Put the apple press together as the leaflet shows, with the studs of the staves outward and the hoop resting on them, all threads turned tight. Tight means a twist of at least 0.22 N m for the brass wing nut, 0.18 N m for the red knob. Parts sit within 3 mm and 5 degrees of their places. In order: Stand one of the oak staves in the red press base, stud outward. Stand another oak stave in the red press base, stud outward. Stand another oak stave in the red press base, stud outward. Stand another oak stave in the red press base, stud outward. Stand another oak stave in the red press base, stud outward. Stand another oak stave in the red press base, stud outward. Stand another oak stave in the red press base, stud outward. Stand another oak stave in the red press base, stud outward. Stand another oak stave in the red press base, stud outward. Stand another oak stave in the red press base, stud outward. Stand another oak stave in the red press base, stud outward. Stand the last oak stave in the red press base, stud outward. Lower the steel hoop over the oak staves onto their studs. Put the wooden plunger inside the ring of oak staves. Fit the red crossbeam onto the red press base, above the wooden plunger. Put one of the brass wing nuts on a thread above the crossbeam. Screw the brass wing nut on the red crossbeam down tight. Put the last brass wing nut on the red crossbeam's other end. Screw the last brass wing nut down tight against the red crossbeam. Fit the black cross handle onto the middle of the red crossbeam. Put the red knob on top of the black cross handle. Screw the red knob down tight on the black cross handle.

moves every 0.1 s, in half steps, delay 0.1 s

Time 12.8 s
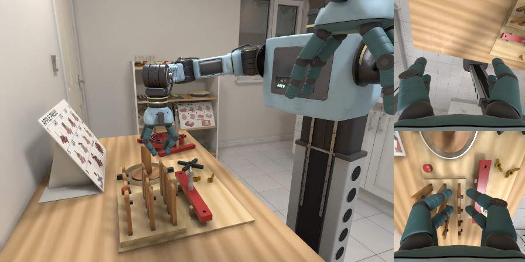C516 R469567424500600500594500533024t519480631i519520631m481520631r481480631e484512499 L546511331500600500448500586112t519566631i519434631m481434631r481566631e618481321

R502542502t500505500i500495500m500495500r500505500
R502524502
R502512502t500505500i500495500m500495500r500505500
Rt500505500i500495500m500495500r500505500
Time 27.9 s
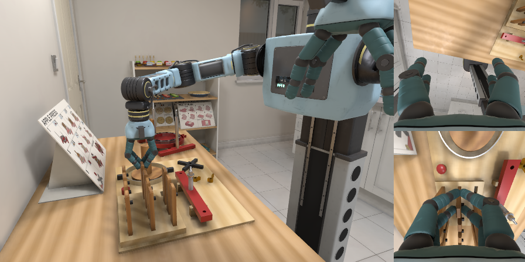C516 R455574419500600500595500533000t519495630i519508630m481509631r481487631e483513491 L546511331500600500448500586112t519566631i519434631m481434631r481566631e618481321

R540432601500550500500t500502499
R549446640500572500500
R550458662500588498500
R543468671500598498500
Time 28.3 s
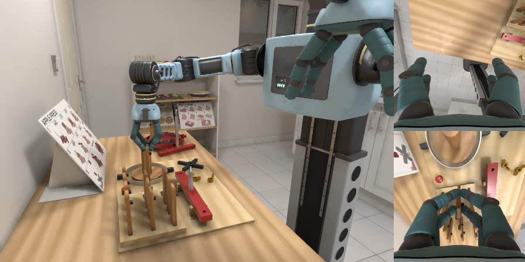C516 R460563431499600500599501511000t519495631i519507630m481509631r481487631e485510504 L546511331500600500448500586112t519566631i519434631m481434631r481566631e618481321

R536474675501606496500
R526478678501614496500
R518480679501618496500i500497498
R508484681502620498500
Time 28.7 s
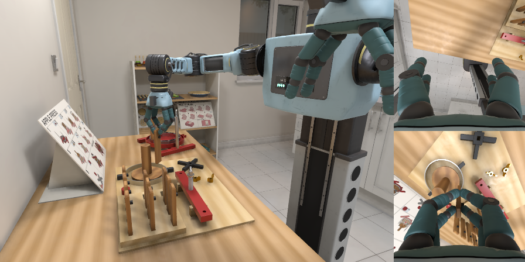C516 R465558458499600499591500458000t519495630i519507630m481509631r481487631e496505529 L546511331500600500448500586112t519566631i519434631m481434631r481566631e618481321

R500486680502620498500t500502499i500497499
R490488680502620498500
R482492679502618498500e601472561
R472496679502612498500
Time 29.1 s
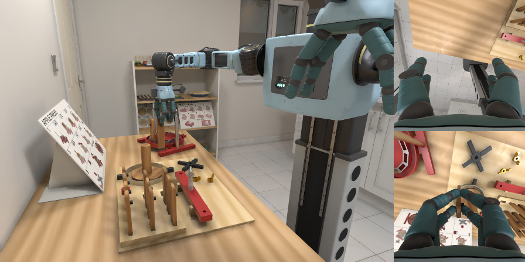C516 R465556486499600499547500411000t519495630i519508630m481509631r481487631e514498546 L546511331500600500448500586112t519566631i519434631m481434631r481566631e618481321

R463500674502606500500
R452510670502596500500
R446518658502584500500
R455534623502562500500
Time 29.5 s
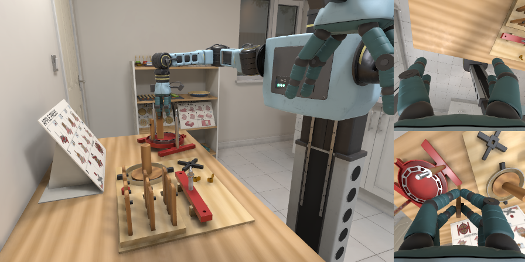C516 R460556513500600499489499401000t519495630i519508631m481509631r481487631e526495551 L546511331500600500448500586112t519566631i519434631m481434631r481566631e618481321

R468544582502542502500
R485538543
hold
R499508506
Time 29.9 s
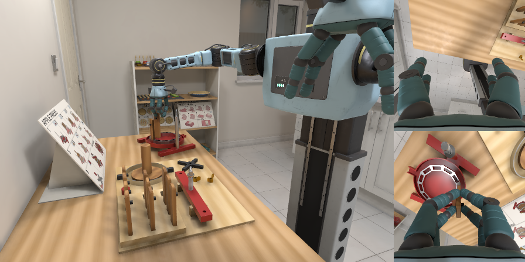C516 R453562529501600499462500408000t519495630i519508631m481509631r481487631e526495551 L546511331500600500448500586112t519566631i519434631m481434631r481566631e618481321

hold
hold
hold
hold
hold
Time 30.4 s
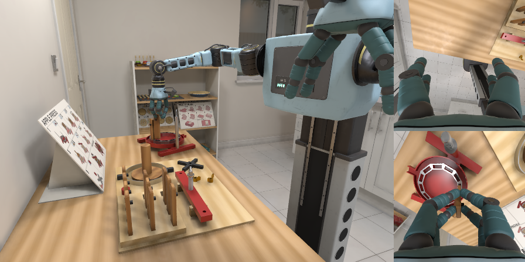C516 R453563530500600500461500408000t519495630i519508631m481509631r481487631e526495551 L546511331500600500448500586112t519566631i519434631m481434631r481566631e618481321

R503498495
hold
hold
hold
hold
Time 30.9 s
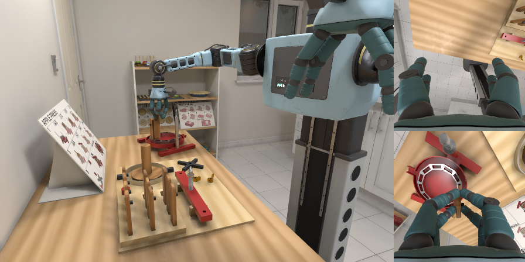C516 R453563529500600500461500408000t519495630i519508631m481509631r481487631e525495551 L546511331500600500448500586112t519566631i519434631m481434631r481566631e618481321

R504500499
R504504497502502500500
R504508497
R504512497
R502512498
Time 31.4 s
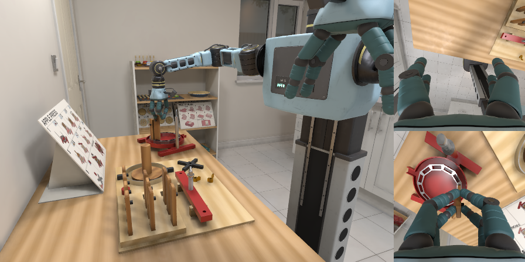C516 R453564529500600501460501408000t519495630i519508631m481509631r481487631e525495551 L546511331500600500448500586112t519566631i519434631m481434631r481566631e618481321

R502512500
R502512500
R502512500
R502512500
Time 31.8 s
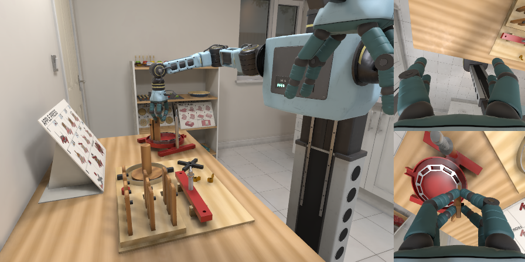C516 R453566529500600501460501408000t519495630i519508631m481509631r481487631e525495551 L546511331500600500448500586112t519566631i519434631m481434631r481566631e618481321

R502512500i500496498
R502512500
R504512499
R504512499i500496499
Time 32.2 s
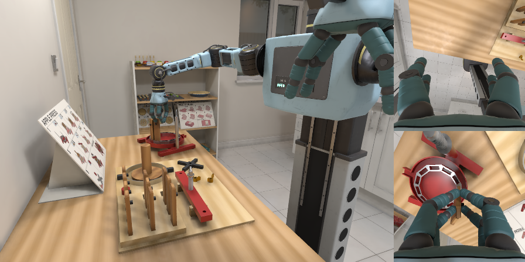C516 R453568529500600501460501408000t519495630i519508630m481509631r481487631e524495551 L546511331500600500448500586112t519566631i519434631m481434631r481566631e618481321

R502512500
R502510500
hold
hold
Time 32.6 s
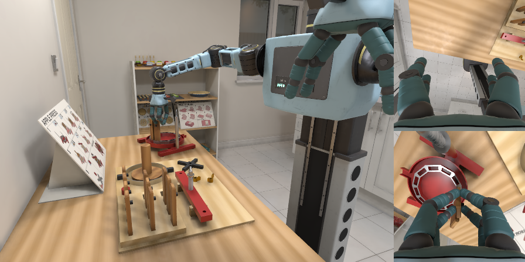C516 R453571529500600501460501408000t519494630i519507631m481509631r481487631e524496551 L546511331500600500448500586112t519566631i519434631m481434631r481566631e618481321

hold
Ri500497498
Rt500498500i500501499m500499499r500502499
Rt500490501i500508500m500505500r500497500
Rt500486501i500513501m500510500r500493500
Rt500487500m500510500r500493500
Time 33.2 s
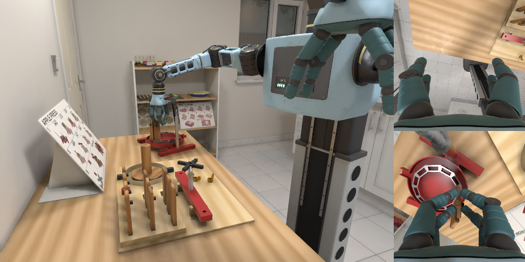C516 R453571529500600501460501408006t519489631i519511630m481512631r481486631e524496551 L546511331500600500448500586112t519566631i519434631m481434631r481566631e618481321

Rt500493500
Rt500498500i500503500m500503500
hold
hold
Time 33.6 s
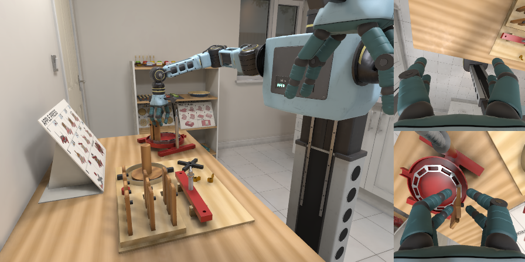C516 R453571529500600501460501408025t519480631i519520631m481520631r481480631e524496551 L546511331500600500448500586112t519566631i519434631m481434631r481566631e618481321

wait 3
R502492500500498500500
R502466500
R503438491500492500500
R499418454500474500500e496504499
R494414412500454500500e474514490
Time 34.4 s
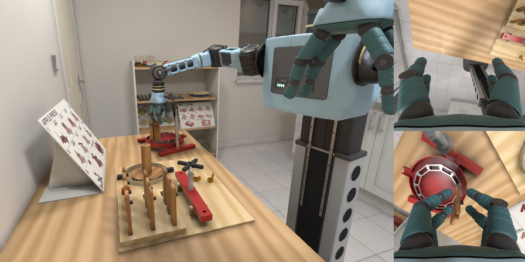C516 R453567528500600501461501408024t519480631i519520631m481520631r481480631e524495551 L546511331500600500448500586112t519566631i519434631m481434631r481566631e618481321

R490428370500432500500
R488446346500418500500
R486466332500408500500
R487478328500402500500
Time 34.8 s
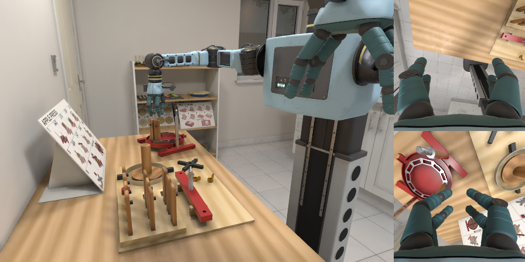C516 R451555512500600501491501400024t519480631i519520631m481520631r481480631e519497548 L546511331500600500448500586112t519566631i519434631m481434631r481566631e617481321

R487488328500396500500
R487494328498390500500
R487500326498388500500
R489504326498386498500
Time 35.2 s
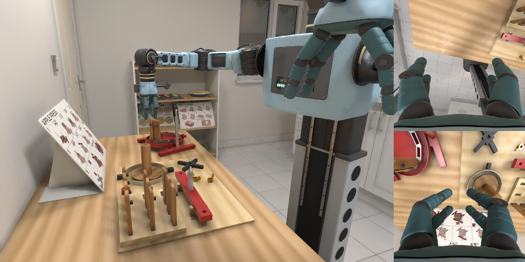C516 R449553485500600501545501411024t519480631i519520631m481520631r481480631e504501538 L546511331500600500448500586112t519566631i519434631m481434631r481566631e618481321

R489508326498388500500
R489512326498388500500e427514372
R487516326498392500500e438512362
R487518328498396502500
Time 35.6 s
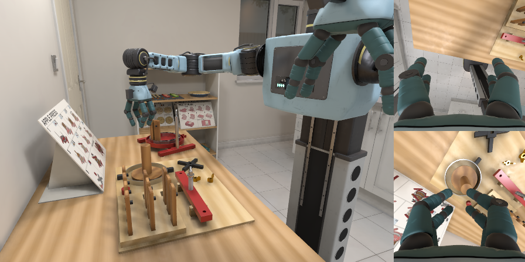C516 R446554458501600500588500453024t519480631i519520631m481520631r481480631e490506520 L546511331500600500448500586112t519566631i519434631m481434631r481566631e618481321

R487524330498404502500
R488532334498412502500
R489544352498426502500
R491554378498440502500
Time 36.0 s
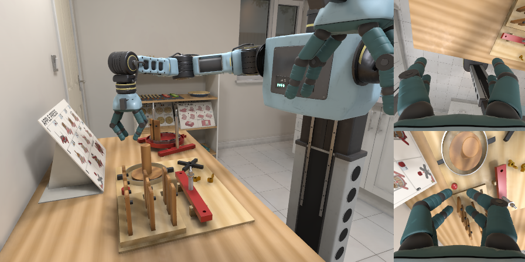C516 R444558431501600500600499506024t519480631i519520631m481520631r481480631e483507496 L546511331500600500448500586112t519566631i519434631m481434631r481566631e618481321

R494544422499462504500
R498528462
hold
R500504500498498502500
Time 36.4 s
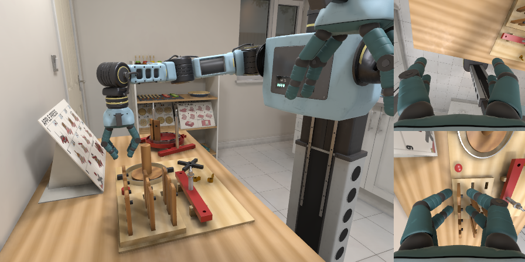C516 R443565414501600501595499532024t519480631i519520631m481520631r481480631e483509480 L546511330500600500448500586112t519566631i519434631m481434631r481566631e618481321

hold
hold
hold
hold
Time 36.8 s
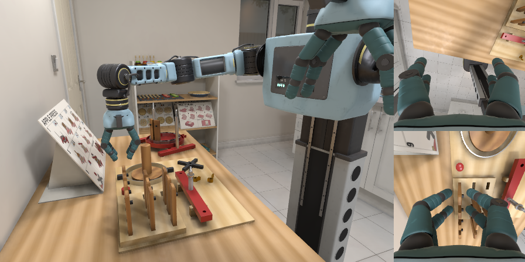C516 R442565414500600500594500533024t519480631i519520631m481520631r481480631e483510479 L546511331500600500448500586112t519566631i519434631m481434631r481566631e618481321

hold
R501498506
hold
R501498506
hold
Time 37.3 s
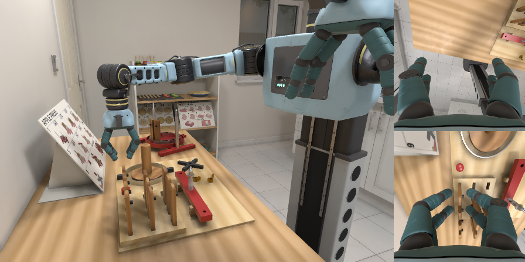C516 R442565414500600500594500533024t519480631i519520631m481520631r481480631e483510480 L546511331500600500448500586112t519566631i519434631m481434631r481566631e618481321

hold
hold
R502524502
R502548502
R503560504
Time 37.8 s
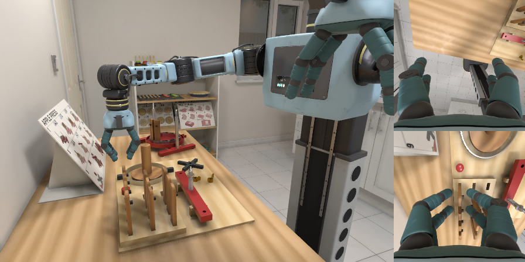C516 R442567415500600500595500533024t519480631i519520631m481520631r481480631e483510480 L546511331500600500448500586112t519566631i519434631m481434631r481566631e618481321

R503554504t500505500i500495500m500495500r500505500
R503534504
R502518502t500505500i500495500
Rt500505500i500495500m500495500r500505500
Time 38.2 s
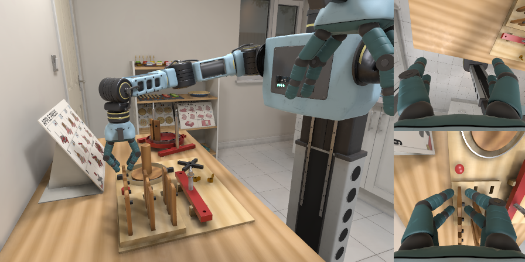C516 R442575415500600500595500533017t519484631i519517631m481516631r481483631e484513479 L546511331500600500448500586112t519566631i519434631m481434631r481566631e618481321

Rt500505500i500495500m500495500r500505500
Rt500505500i500495500
Rt500506500i500495500m500495500r500505500
Rt500505500i500495500m500498500r500502500
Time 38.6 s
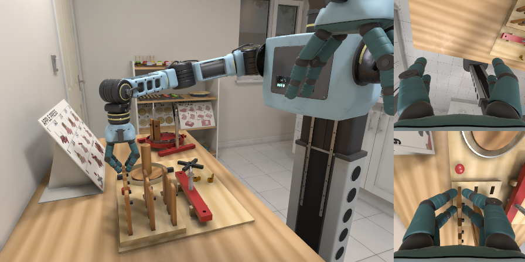C516 R442575415500600500595500533006t519490631i519512631m481512631r481487631e484514479 L546511331500600500448500586112t519566631i519434631m481434631r481566631e618481321

Rt500505500i500495500m500501500r500499500
Ri500495500m500501500r500499500
Rt500504498i500494497m500492497r500508497
Rt500510494i500485491m500482492r500518492
Rt500505497i500493496m500490496r500510496
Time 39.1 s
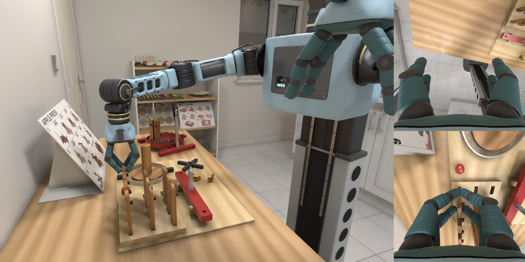C516 R442575415500600500595500533000t519494632i519507632m481512631r481488631e484514479 L546511331500600500448500586112t519566631i519434631m481434631r481566631e618481321

R503494504t500502499i500497498m500495498r500505498
R503484504m500495498
R501460506500502500500t500501499
R498438514500506500500i500497498
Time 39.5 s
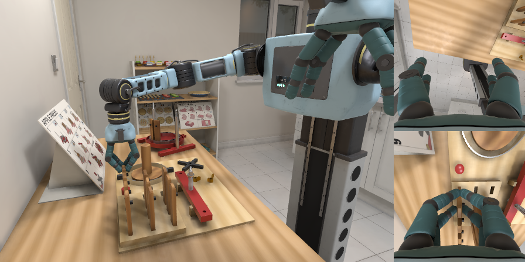C516 R443575415500600500594500533000t519495631i519508631m481511631r481489631e484513480 L546511331500600500448500586112t519566631i519434631m481434631r481566631e618481321

R488428553500518500500
R481434598500534500500i500497499
R477446637500548498500
R481458659500558498500
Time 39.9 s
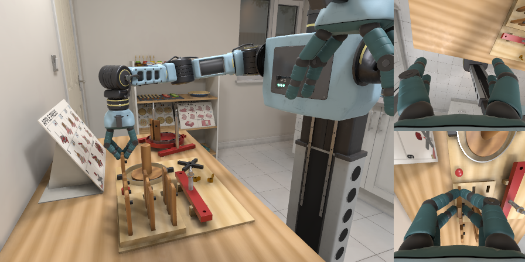C516 R441565421499600500597501525000t519494630i519508630m481511631r481489631e483510486 L546511330500600500448500586112t519566631i519434631m481434631r481566631e618481321

R486468668500566498500
R495474671500572498500
R503478672502578498500
R511480672502580498500
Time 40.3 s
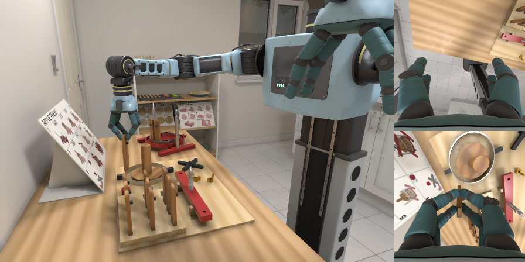C516 R438559445499600499600500492000t519494630i519508630m481511631r481489631e485508507 L546511331500600500448500586112t519566631i519434631m481434631r481566631e618481321

R519484673502582498500
R525486672502584498500
R533488671502584498500
R541490670502584498500t500502499
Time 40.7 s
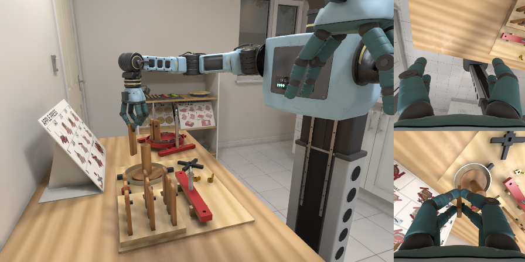C516 R440557472500600499587500451000t519494630i519508630m481511631r481489631e494505527 L546511331500600500448500586112t519566631i519434631m481434631r481566631e618481321

R549492666500582498500
R555496665500580498500
R562498662500576500500i500496499
R570504659502572498500e616468567
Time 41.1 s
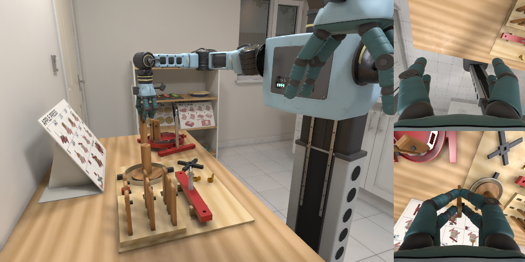C516 R446556498500600499557500418000t519494630i519508630m481511631r481489631e509500543 L546511331500600500448500586112t519566631i519434631m481434631r481566631e618481321

R576510650502566498500
R578518635500556498500
R565534603500542498500
R547542565502526500500
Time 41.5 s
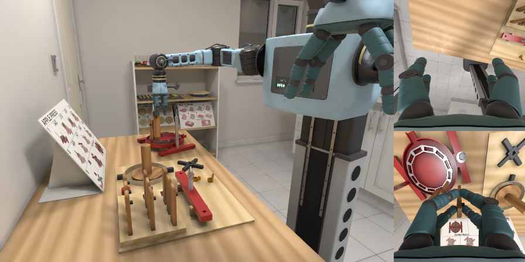C516 R457557522500600500523500403000t519494630i519507631m481511631r481489631e528495552 L546511331500600500448500586112t519566631i519434631m481434631r481566631e618481321

R526536534502514500500
hold
Ri500497498
hold
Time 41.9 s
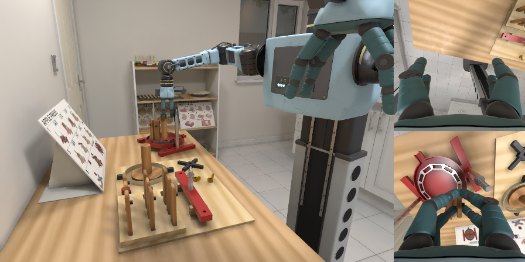C516 R462563531500600500512500401000t519494630i519507631m481511631r481489631e534493554 L546511331500600500448500586112t519566631i519434631m481434631r481566631e617481321

hold
hold
Ri500497499
R502498498
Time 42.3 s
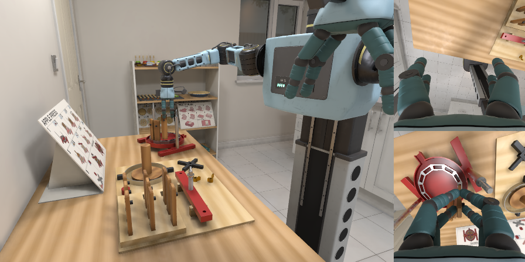C516 R463563531500600500512500401000t519494630i519507630m481511631r481489631e534492554 L546511331500600500448500586112t519566631i519434631m481434631r481566631e617481321

R501498496
hold
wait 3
R504500499
R504504499
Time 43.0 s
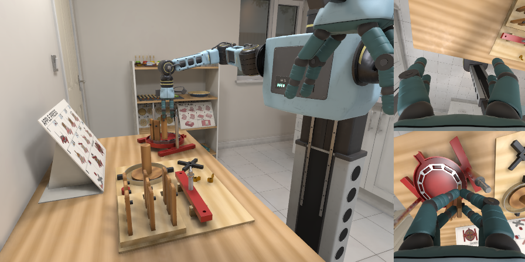C516 R463563530500600500512500401000t519494630i519507630m481511631r481489631e534493554 L546511331500600500448500586112t519566631i519434631m481434631r481566631e617481321

R504508499
R504512499
R502512500
R502512502
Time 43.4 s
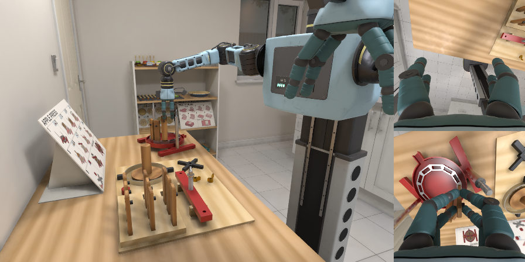C516 R463565530500600500512500401000t519494630i519507630m481511631r481489631e534493554 L546511331500600500448500586112t519566631i519434631m481434631r481566631e617481321

R502512502
R502512500
R504514499
R504514499
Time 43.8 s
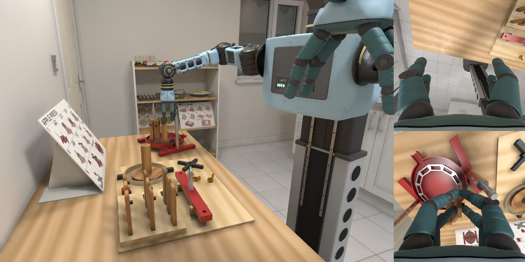C516 R463567530500600500512500401000t519494630i519507630m481511631r481489631e533493554 L546511331500600500448500586112t519566631i519434631m481434631r481566631e617481321

R504514499
R502512500
R502512500
R502512500
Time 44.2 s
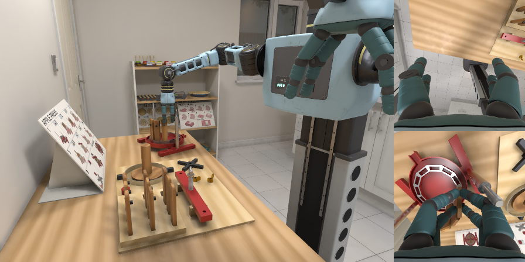C516 R463569530500600500512500401000t519494630i519507630m481511631r481489631e533493554 L546511331500600500448500586112t519566631i519434631m481434631r481566631e617481321

R502510500
hold
hold
hold
Rt500501500i500498499m500496498r500504498
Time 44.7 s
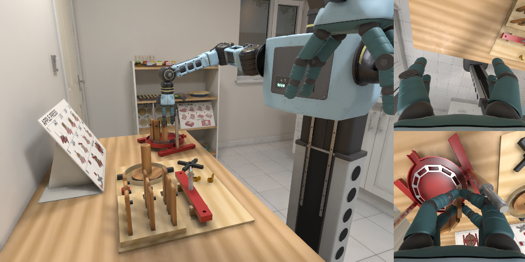C516 R463571530500600500512500401000t519494630i519507630m481511631r481489631e532493553 L546511331500600500448500586112t519566631i519434631m481434631r481566631e617481321

Rt500495500i500504500m500501499r500499499
Rt500488501i500510501m500507500r500493500
Rt500487501i500512501m500509501r500492501
Rm500508501r500492501
Rr500496500
